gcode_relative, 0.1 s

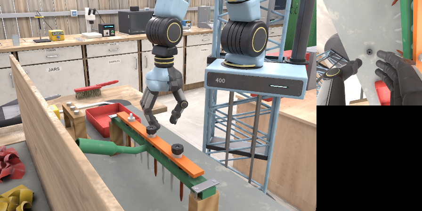R 429 -182 123, 1 -1 -100, 60 -80 1, 39, tips 0 -32 176, 30 29 178, 0 29 178, -30 30 178. Camera 1210 144 495, -85 -38 -36, -40 92 -1

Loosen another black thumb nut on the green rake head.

G91 G1 X3.4 Y0.8 Z13.0 A-0.3 B-0.1 C-9.1 S38.2
